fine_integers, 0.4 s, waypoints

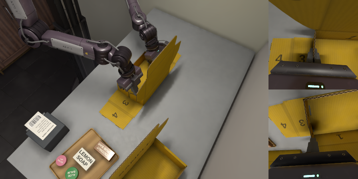R 505 -112 83, 38 0 -93, -2 100 0, 0. L 478 127 18, 50 2 -87, 3 -100 0, 3. Base. Camera 760 -434 834, -32 38 -87, 76 65 1
50481,-11183,8315,-282,27563,5,0,47830,12684,1837,-30243,-466,-8119,250,0,0,0

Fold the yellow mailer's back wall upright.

50165,-16337,9834,-521,27819,510,4000,47479,12607,680,-30301,-275,-8109,0,4,0,2
